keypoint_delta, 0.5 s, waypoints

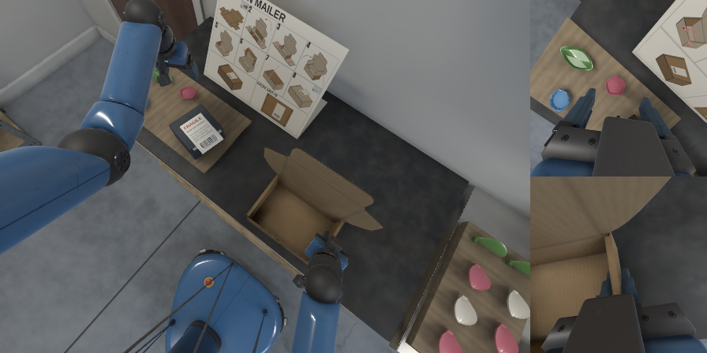R 216 699 50, 33 83 45, 81 -1 -59, 13. L -224 596 528, 3 97 25, 99 0 -12, 80. Base. Camera 726, 5 95 32, 100 -5 0

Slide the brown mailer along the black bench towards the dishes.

R504502496508499497492500508 L505497497499501500499500500 B500516499
